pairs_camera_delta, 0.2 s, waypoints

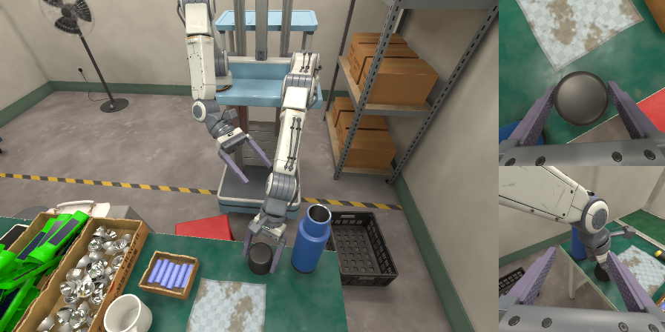R 21 16 652, 62 75 -22, -74 48 -46, 80. L 28 271 675, -21 91 37, -85 -36 39, 80. Camera 1451, -3 -71 -70

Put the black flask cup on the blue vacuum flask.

R: position x=+0 y=+0 z=+0 | L: position x=+0 y=+0 z=+0
